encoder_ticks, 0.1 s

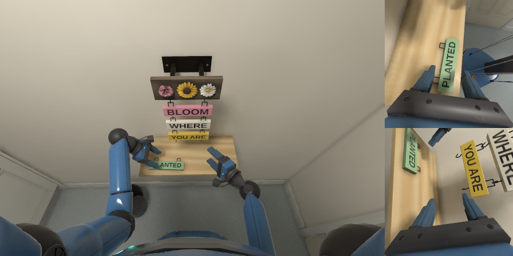R joints -1 -23 115 66 -38 29, 465 -84 996, 78 58 -23, 27 2 96, 64. L joints 12 9 97 35 -111 88, 477 176 937, -2 -55 -83, -100 3 0, 64. Torso joints 761. Base. Head 0 53. Camera 105 0 1679, 61 0 -80, 0 -100 0
2039,1786,3352,2794,1611,2378,64,2181,2151,3149,2446,790,3048,64,761,0,0,2048,2048,2647

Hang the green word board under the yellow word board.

2036,1786,3351,2792,1616,2383,64,2181,2151,3148,2446,790,3048,64,761,0,0,2048,2048,2647
